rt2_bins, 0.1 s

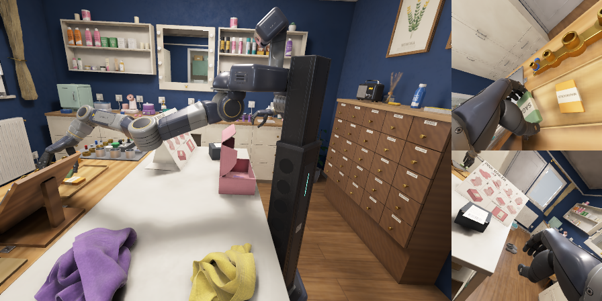R 389 -392 974, 32 27 -91, 69 58 42, 28, tips 15 26 124, 21 69 125, 4 68 125, -12 69 121, -28 71 109. L 494 685 892, -21 11 -97, -43 -90 0, 73, tips 16 -6 125, 21 -94 126, 4 -94 125, -12 -89 122, -28 -91 109. Base. Camera -470 772 1251, 66 -68 -32, -70 -71 5

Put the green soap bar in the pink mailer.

0 128 128 128 128 128 128 181 128 128 128 128 128 128 128 128 128 128 128 128 128 128 128 119 118 140 128 128 128 100 128 128 128 128 128 128 128 128 128 128 128 128 128 128 128 128 128 128
